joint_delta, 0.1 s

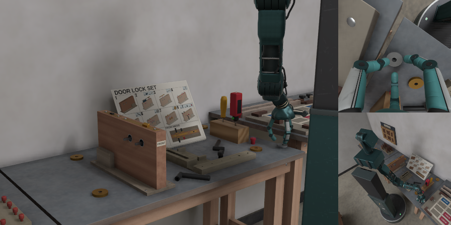R joints 82 21 62 -29 -51 -132, 99 -470 43, -1 -3 -100, 47 88 -3, 41, tips 0 -22 150, 28 16 153, -28 16 153. Torso joints 748. Base. Camera -189 1386 592, 40 -89 -23, -91 -41 0

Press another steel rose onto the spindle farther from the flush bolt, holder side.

R507524431500530509495t500499503i495497500m505497500 T499 B500500500
